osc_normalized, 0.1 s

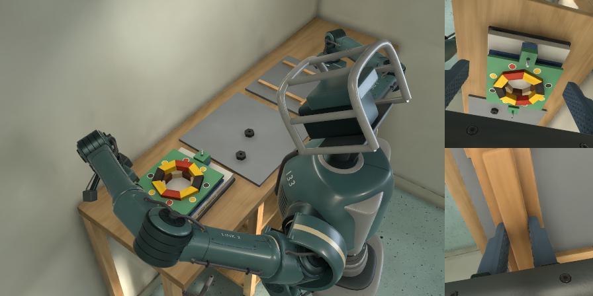R 176 -741 69, 0 0 -100, 96 -29 0, 23. L 510 157 255, -7 -28 -96, 97 -26 0, 110. Base. Camera 6 758 1139, 27 -66 -70, -93 -38 0

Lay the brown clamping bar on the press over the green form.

[0.015, 0.035, 0.114, 0.000, 0.000, 0.000, 1.00, 0.000, 0.000, 0.000, 0.000, 0.000, 0.000, -1.00, 0.000, 0.000, 0.000]
